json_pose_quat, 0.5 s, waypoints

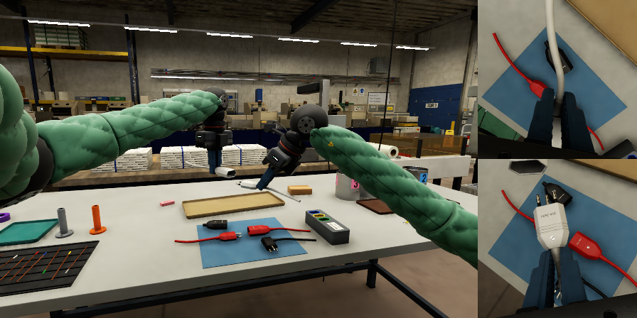R 721 -121 176, 47 33 -82, 57 -82 0, 8. L 864 -30 197, 0 0 -100, 38 -92 0, 10. Camera 147 189 368, 91 -38 -18, -39 -92 0
{"right": {"position": [0.721, -0.121, 0.176], "rotation": [0.092, -0.910, -0.286, -0.285], "gripper": 0.008}, "left": {"position": [0.864, -0.030, 0.197], "rotation": [0.001, -0.981, -0.196, 0.000], "gripper": 0.010}}

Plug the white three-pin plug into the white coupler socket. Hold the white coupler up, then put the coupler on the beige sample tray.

{"right": {"position": [0.709, -0.095, 0.204], "rotation": [0.062, -0.936, -0.193, -0.289], "gripper": 0.000}, "left": {"rotation": [0.001, -0.980, -0.197, -0.001], "gripper": 0.000}}
